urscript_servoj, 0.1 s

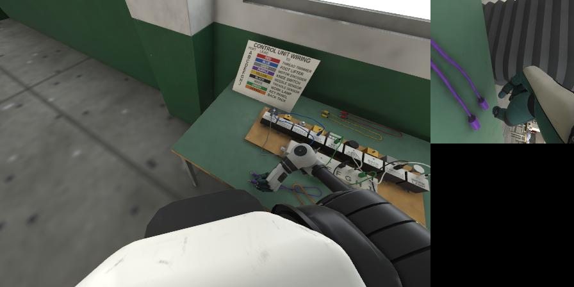R joints -24 50 94 -79 87 5, 210 -245 43, 35 60 -72, -87 50 0, 8, tips 15 31 125, 15 63 125, 7 44 74, -10 40 66, -22 39 59. Torso joints 362. Base. Head -12 57. Camera 70 -20 688, 50 -11 -86, -21 -98 0
servoj([-0.4250, 0.8694, 1.6424, -1.3799, 1.5251, 0.0901])
rq_move(234)
set_thumb([0.015, 0.031, 0.125])
set_index([0.015, 0.063, 0.125])
set_middle([0.007, 0.044, 0.074])
set_ring([-0.010, 0.040, 0.066])
set_little([-0.022, 0.039, 0.059])
set_torso([0.362])
set_base([0.000, 0.000, 0.0000])
set_head([-0.2154, 1.0018])

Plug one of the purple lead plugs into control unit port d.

servoj([-0.3786, 0.8223, 1.5879, -1.4245, 1.5651, 0.0725])
rq_move(233)
set_thumb([0.015, 0.030, 0.125])
set_index([0.015, 0.064, 0.125])
set_middle([0.007, 0.043, 0.074])
set_little([-0.021, 0.039, 0.059])
